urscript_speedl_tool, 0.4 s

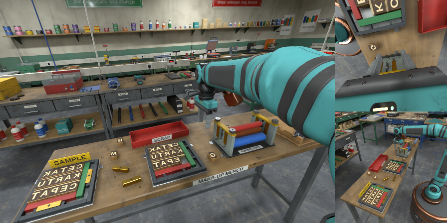R 150 353 604, -1 100 0, -31 0 95, 52. Camera 498, -2 43 90, 100 5 0

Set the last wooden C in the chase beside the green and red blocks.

speedl(in_tool([-0.231, 0.084, -0.038, 0.01, 0.00, -0.04]), a=5)
rq_move(135)
